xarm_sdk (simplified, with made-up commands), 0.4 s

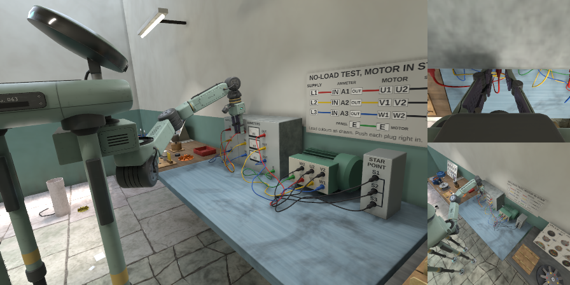R 806 191 218, 12 0 -99, 2 -100 0, 26. Base. Camera 97 -759 437, 48 85 -23, 86 -51 -8
arm.set_servo_cartesian([806.3, 191.4, 217.8, 179.9, -7.0, 0.9])
arm.set_gripper_position(185)
base.move(0.0, 0.0, 0.0)

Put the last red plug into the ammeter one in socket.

arm.set_servo_cartesian([786.0, 189.1, 240.6, 179.8, -6.9, 0.8])
arm.set_gripper_position(284)
base.move(0.1, 0.0, 0.0)
